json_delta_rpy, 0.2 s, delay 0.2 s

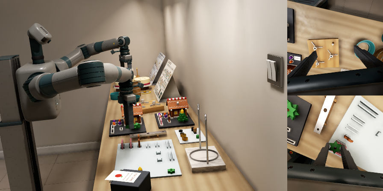R 500 -256 111, -1 -1 -100, 28 -96 1, 39. L 553 450 226, 0 0 -100, -28 96 0, 128. Base. Camera 411 -1873 643, 10 97 -23, 99 -13 -8

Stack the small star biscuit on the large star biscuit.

{"right": {"position": {"x": 8.2, "y": 44.7, "z": 0.9}, "rotation": {"roll": 0.1, "pitch": -0.2, "yaw": 2.0}, "grip": 0.29}, "left": {"position": {"x": -0.1, "y": 0.4, "z": -0.1}}}
